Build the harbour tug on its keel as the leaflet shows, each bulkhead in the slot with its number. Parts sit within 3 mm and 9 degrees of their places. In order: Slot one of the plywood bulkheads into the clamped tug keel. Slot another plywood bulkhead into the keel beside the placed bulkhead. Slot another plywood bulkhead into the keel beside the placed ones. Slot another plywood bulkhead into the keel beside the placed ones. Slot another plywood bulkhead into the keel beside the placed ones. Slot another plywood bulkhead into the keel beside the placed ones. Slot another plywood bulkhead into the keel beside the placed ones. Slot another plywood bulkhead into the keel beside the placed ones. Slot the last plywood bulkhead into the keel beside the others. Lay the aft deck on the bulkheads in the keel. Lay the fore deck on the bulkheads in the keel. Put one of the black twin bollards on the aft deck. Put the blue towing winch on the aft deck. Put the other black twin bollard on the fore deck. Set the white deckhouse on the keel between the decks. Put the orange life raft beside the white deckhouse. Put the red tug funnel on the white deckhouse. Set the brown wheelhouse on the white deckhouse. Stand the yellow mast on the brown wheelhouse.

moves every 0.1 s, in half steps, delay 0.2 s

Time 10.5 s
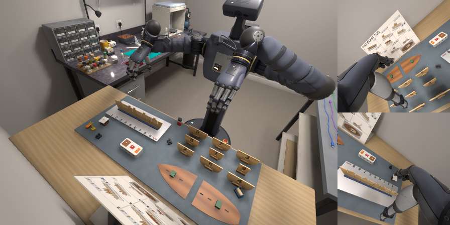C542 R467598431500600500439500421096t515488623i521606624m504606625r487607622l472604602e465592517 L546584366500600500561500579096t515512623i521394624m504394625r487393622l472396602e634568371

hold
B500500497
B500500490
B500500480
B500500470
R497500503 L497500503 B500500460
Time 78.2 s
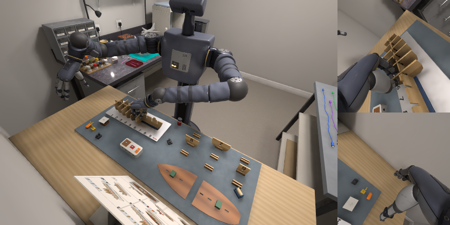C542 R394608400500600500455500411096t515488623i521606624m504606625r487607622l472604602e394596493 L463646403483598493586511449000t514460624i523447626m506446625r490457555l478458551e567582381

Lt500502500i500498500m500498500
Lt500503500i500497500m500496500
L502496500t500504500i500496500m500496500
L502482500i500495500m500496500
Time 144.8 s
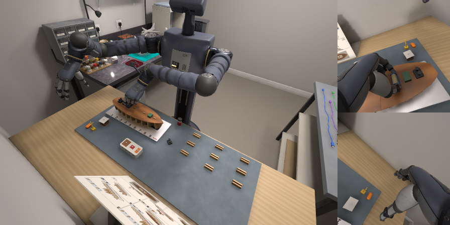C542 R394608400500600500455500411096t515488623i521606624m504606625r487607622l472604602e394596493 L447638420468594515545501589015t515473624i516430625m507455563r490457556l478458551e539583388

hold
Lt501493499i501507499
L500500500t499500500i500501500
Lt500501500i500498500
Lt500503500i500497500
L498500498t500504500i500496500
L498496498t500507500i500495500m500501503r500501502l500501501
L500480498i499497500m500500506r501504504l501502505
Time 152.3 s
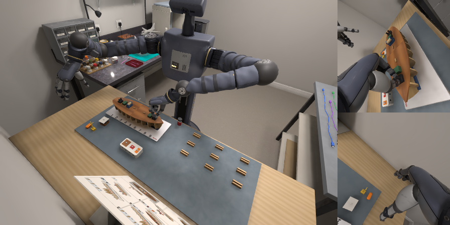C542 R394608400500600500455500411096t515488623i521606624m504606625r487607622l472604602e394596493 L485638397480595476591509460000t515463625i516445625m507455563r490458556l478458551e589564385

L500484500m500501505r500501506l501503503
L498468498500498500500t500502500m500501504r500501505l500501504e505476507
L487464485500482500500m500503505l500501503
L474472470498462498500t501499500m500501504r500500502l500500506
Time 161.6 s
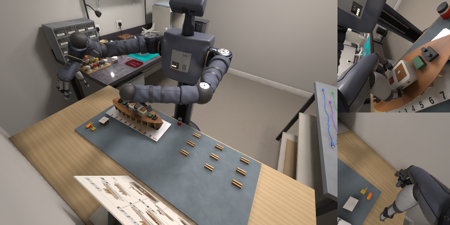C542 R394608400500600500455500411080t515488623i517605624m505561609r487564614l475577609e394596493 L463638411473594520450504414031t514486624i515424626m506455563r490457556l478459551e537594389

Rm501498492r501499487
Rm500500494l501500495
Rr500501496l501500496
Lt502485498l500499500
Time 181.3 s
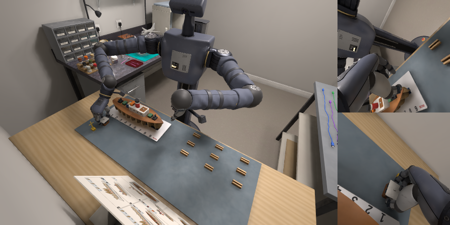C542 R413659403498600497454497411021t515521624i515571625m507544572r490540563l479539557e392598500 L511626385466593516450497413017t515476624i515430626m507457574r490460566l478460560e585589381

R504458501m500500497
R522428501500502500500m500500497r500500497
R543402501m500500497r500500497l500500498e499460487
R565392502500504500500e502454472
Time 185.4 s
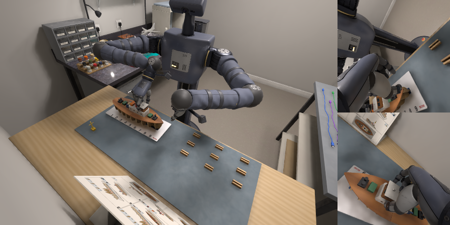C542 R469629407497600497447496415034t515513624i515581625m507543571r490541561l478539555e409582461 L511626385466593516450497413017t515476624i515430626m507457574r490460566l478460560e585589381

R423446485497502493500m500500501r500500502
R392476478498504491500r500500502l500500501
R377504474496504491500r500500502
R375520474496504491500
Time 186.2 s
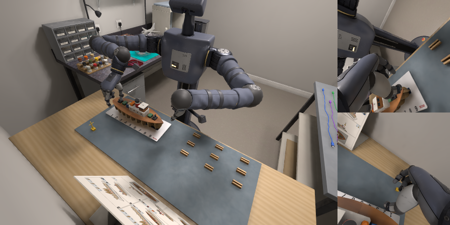C542 R434621398506600493443498418035t515512624i515581625m507543574r490541565l479539559e396583486 L511626385466593516450497413017t515476624i515430626m507457574r490460566l478460560e585589381

R400570480495502493500
R414570483495504495500
R439558486
R465540490498502500500
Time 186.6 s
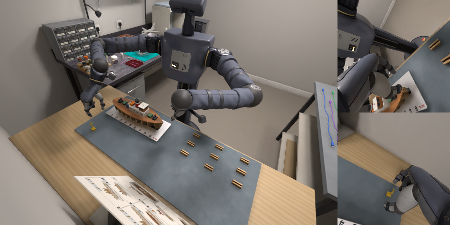C542 R411634393512599491442499419035t515512624i515581625m507543574r490541565l479539559e393590494 L511626385466593516450497413017t515476624i515430626m507457574r490460566l478460560e585589381

R489520495
R498506500
hold
hold
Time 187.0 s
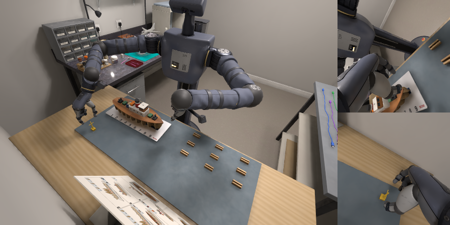C542 R401643391513599489440499420035t515512624i515581625m507543574r490541565l479539559e393594495 L511626385466593516450497413017t515476624i515430626m507457574r490460566l478460560e585589381

hold
hold
R502500498
R504500499
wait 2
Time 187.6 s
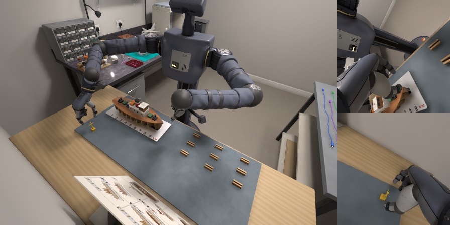C542 R402643391513599489440499420035t515512624i515581625m507543574r490541565l479539559e393594495 L511626385466593516450497413017t515476624i515430626m507457574r490460566l478460560e585589381

hold
R500502500t500505500i500495500e500496502
R500504500e500496502
R500514500t500505500i500495500e500502502
R500528500498500498500t500504500i500496500e500506500
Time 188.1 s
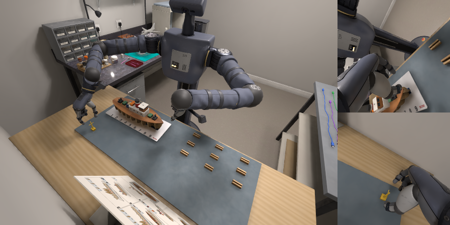C542 R402643391513599489440499420034t515513624i515580625m507543574r490541565l479539559e393594495 L511626385466593516450497413017t515476624i515430626m507457574r490460566l478460560e585588381

R500540500t500500501i500499500e502516502
R498546502t500504500i500495500m500500499l500500499e502520500
R500548502t500502500i500499500m499500500l500500501
R500544500t500505499i500495499l500501500
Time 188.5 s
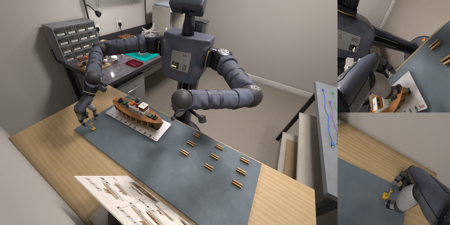C542 R402649390514598488440499420026t515518624i515574625m507543574r490541565l479539559e393595495 L511626385466593516450497413017t515476624i515430626m507457574r490460566l478460560e585588381

R500536500t500501500i500501500m500500501l500500501
R502530502
R500516500t500499500
R500504500
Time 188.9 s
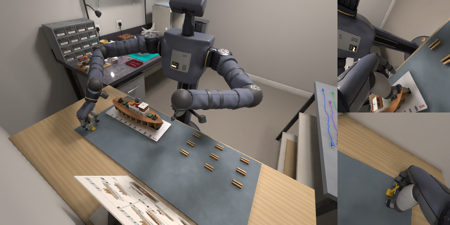C542 R402658390514598488440499420021t515522624i515571625m506543574r490541565l478539559e394599495 L511626385466593516450497413017t515476624i515430626m507457574r490460566l478460560e585589381

R500500500
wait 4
R498500502
hold
hold
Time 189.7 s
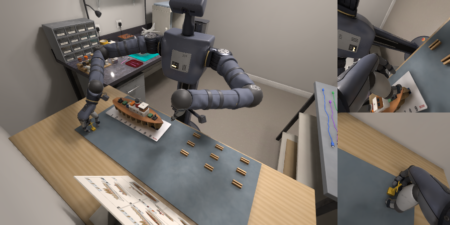C542 R402660390514598488440499420023t515521624i515573625m506543574r490541566l478539560e394600495 L511626385466593516450497413017t515476624i515430626m507457574r490460566l478460560e585589381

hold
Rt500505500i500495500
hold
hold
Rt500504500i500495500
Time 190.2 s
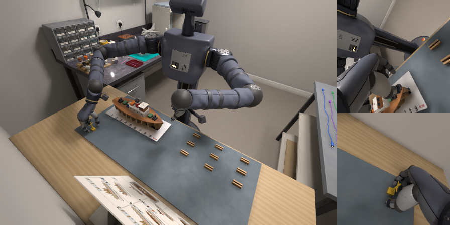C542 R402660391514598488440499420022t515521624i515573625m506543574r490541566l478539560e394600495 L511626385466593516450497413017t515476624i515430626m507457574r490460566l478460560e585589381

Ri500495500
Rt500503500i500495500
Rt500503500i500495500
Rt500504500i500495500
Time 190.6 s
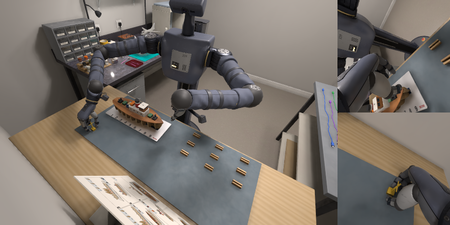C542 R402660391514598488440499420013t515527624i515566625m506543574r490541566l478539560e394600495 L511626385466593516450497413017t515476624i515430626m507457574r490460566l478460560e585589381

Ri500495500
Rt499504500i500495500
Rt500502499i501497499
Rt500507498i501492497m500500498r500500499l501501498
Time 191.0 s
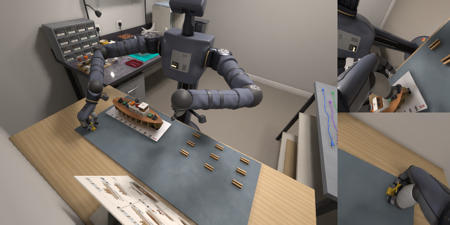C542 R402660391514598488440499420007t515530624i515561626m506543574r490541566l478539560e394600495 L511626385466593516450497413017t515476624i515430626m507457574r490460566l478460560e585589381

Rt501513496i502487495m500500497r500500497
Rt501514496i502487495l501501497
R500490500t501514496m500500497r500500497
R502472500i502487496m500500497r500500497l500500498
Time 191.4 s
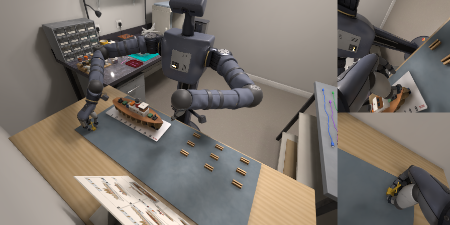C542 R402660391514598488440499420006t515530624i516559625m506543573r490541564l479540558e394600495 L511626385466593516450497413017t515476624i515430626m507457574r490460566l478460560e585589381

R512444503t502514496m500500497l500500498
R527414506m500500497r500500497l500500498
R551400511
R575400515500498500500m500500497r500501497l500501498
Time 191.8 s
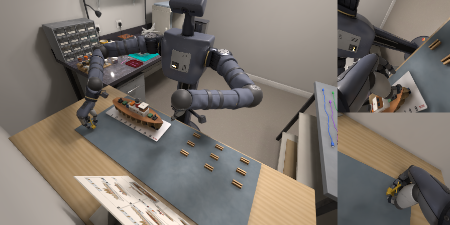C542 R402654391514598488440499420005t515531624i516559625m507544569r490541561l479540556e393598495 L511626385466593516450497413017t515476624i515430626m507457574r490460566l478460560e585589381

R592412519
R601424523502498500500m500500497r500501498l500501498
R609434524e505466466
R614442523502496498500m500501497r499501498l500501498e512466457
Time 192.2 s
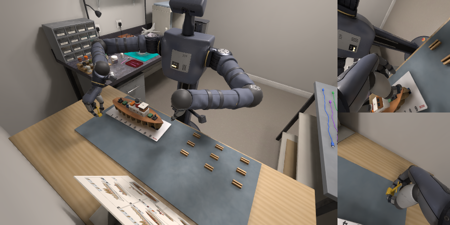C542 R417633394514598488441498419005t515531624i516559625m507544566r490541558l479541553e393591495 L511626385466593516450497413017t515476624i515430626m507457574r490460566l478460560e585589381

R619452525e516470448
R623462528
R621478527500498500500
R619496525
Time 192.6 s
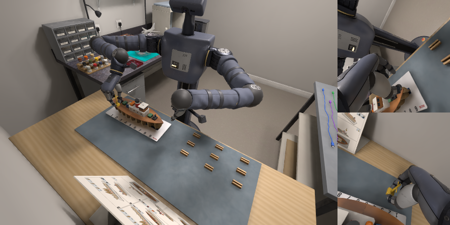C542 R441621400514598488442499418006t515531624i516559625m507545563r490542556l478542551e395584487 L511627386466593516450497413017t515476624i515430626m507457574r490460566l478460560e585589381

R598512522
R561522514
R527524506
R508514502502498498500
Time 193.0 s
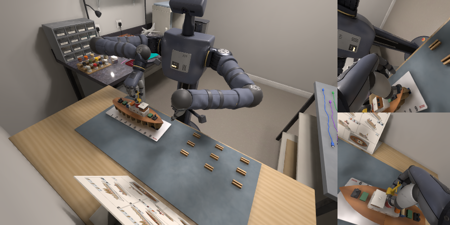C542 R466619406514598488443498418006t515531624i516559625m507545563r490542556l478542551e402581471 L511626385466593516450497413017t515476624i515430626m507457574r490460566l478460560e585589381

hold
R500498500
hold
R500502500498498502500
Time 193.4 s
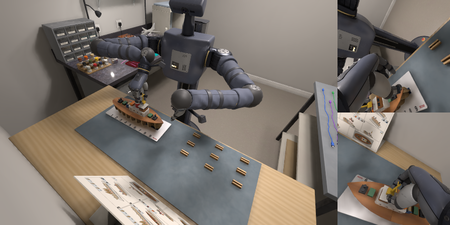C542 R469622407514598489443499418006t515531624i516559625m507545563r490542556l478542551e404582469 L511626385466593516450497413017t515476624i515430626m507457574r490460566l478460560e585589381

R500508500496496501500
R500514500
R498514500
R498512500
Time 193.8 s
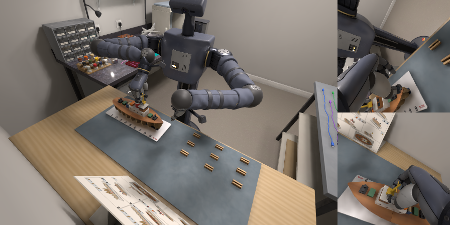C542 R469623407514598488445498417006t515531624i516559625m507545563r490542556l478542551e404583469 L511626385466593516450497413017t515476624i515430626m507457574r490460566l478460560e585589381

R502512500
R502508502
hold
hold
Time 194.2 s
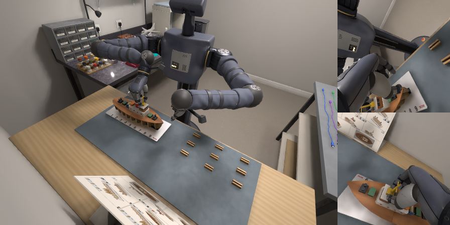C542 R469626407514598488445497417006t515531624i516559625m507545563r490542556l478542551e403585469 L511626385466593516450497413017t515476624i515430626m507457574r490460566l478460560e585589381

hold
hold
Rt501507498i501493498
R500498500t500499500i500499500
Rt500498500i500501500
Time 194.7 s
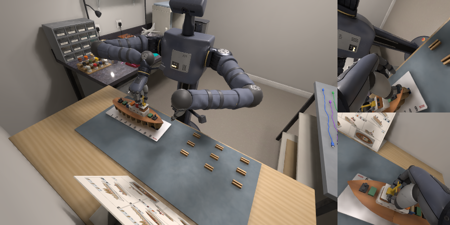C542 R469626407514598488445497417006t515531624i516559625m507545563r490542556l478542551e403585469 L511626385466593516450497413017t515476624i515430626m507457574r490460566l478460560e585589381

Rt500497500i500503500
R502500500t500497500i499504500
Rt500493500i499510500m500500502r500499502l500499501
Rt500485500i500517500m500497504r501497503l501498505
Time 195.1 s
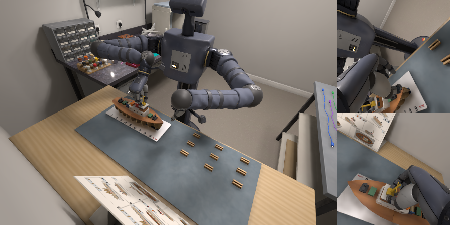C542 R469626407514598488445497417009t515528624i516561626m507545563r490542556l478542551e403584469 L511626385466593516450497413017t515476624i515430626m507457574r490460566l478460560e585589381

R500496502t500482500i500520499m500499507r500499506l500499503
R500484502t500487500i500515500m500500506r500499504l501499505
R500468500m499500506r500500503l500499504
R500452500i500502500m499500505r500500502
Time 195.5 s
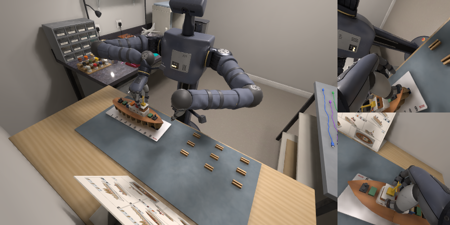C542 R469626407514598488445497417029t515516624i515577626m507543567r490540559l478540555e403584469 L511626385466593516450497413017t515476624i515430626m507457574r490460566l478460560e585589381

R500440498r500500502l501499502
R500436500500500502500r500500502
R500436500r500500502l501500501
R500446500r500500502l500500501
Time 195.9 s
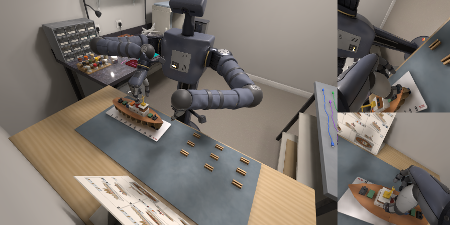C542 R469616407514598488445497417040t515509624i515584625m506543574r490540563l478539558e404579469 L511626385466593516450497413017t515476624i515430626m507457574r490460566l478460560e585589381

R500460500r500500502
R500478500
hold
hold
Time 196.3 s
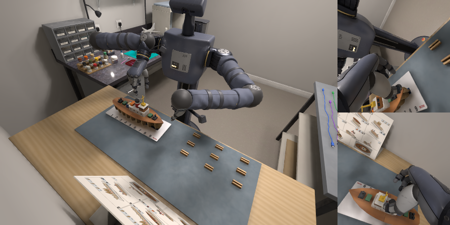C542 R469604407513598487445497417040t515509624i515584625m506543574r490540565l479539560e405573469 L511626385466593516450497413017t515476624i515430626m507457574r490460566l478460560e585589381

hold
hold
hold
hold
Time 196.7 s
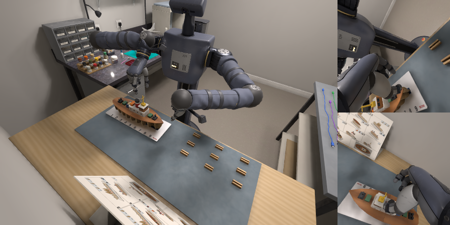C542 R469603407513598487445497417040t515509624i515584625m506543574r490540566l479539560e405572469 L511626385466593516450497413017t515476624i515430626m507457574r490460566l478460560e585589381

hold
hold
hold
hold
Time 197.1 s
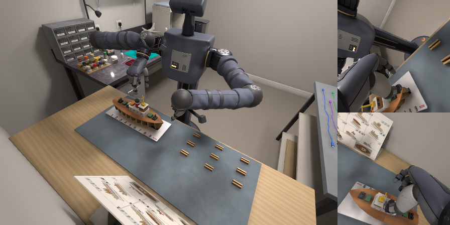C542 R469604407513598487445497417040t515509624i515584625m506543574r490540566l479539560e405572469 L511626385466593516450497413017t515476624i515430626m507457574r490460566l478460560e585589381

done
